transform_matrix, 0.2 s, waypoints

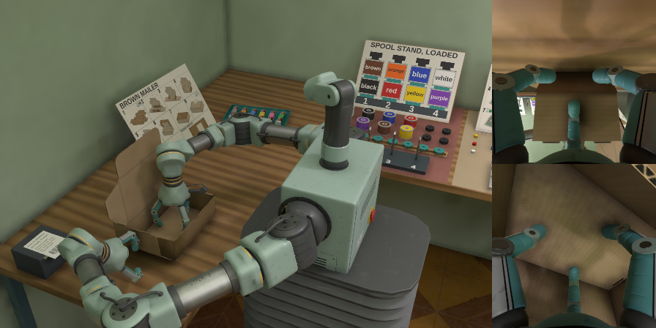R 506 -17 817, 0 1 -100, 1 100 1, 86, tips 0 -51 147, 44 25 146, -45 26 147. L 501 217 854, 0 -67 -74, 87 37 -34, 55, tips 0 36 137, 31 -17 137, -30 -17 136. Base. Camera -234 1002 1817, 37 -76 -54, -90 -43 -1
right matrix: -1.000 0.007 0.005 0.506 0.007 1.000 0.007 -0.017 -0.005 0.007 -1.000 0.817; gripper: 0.086; thumb: 0.000 -0.051 0.147; index: 0.044 0.025 0.146; middle: -0.045 0.026 0.147
left matrix: -0.499 0.867 -0.002 0.501 0.642 0.367 -0.673 0.217 -0.583 -0.337 -0.740 0.854; gripper: 0.055; thumb: 0.000 0.036 0.137; index: 0.031 -0.017 0.137; middle: -0.030 -0.017 0.136
base: 0.000 0.000 0.000

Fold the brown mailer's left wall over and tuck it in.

right matrix: -1.000 0.009 0.003 0.505 0.009 1.000 -0.002 -0.018 -0.003 -0.002 -1.000 0.806; gripper: 0.091; thumb: 0.000 -0.050 0.147; index: 0.046 0.030 0.147; middle: -0.048 0.028 0.147
left matrix: -0.499 0.867 -0.002 0.501 0.642 0.368 -0.673 0.181 -0.583 -0.337 -0.740 0.874; thumb: 0.000 0.035 0.137; index: 0.031 -0.018 0.136; middle: -0.030 -0.018 0.137
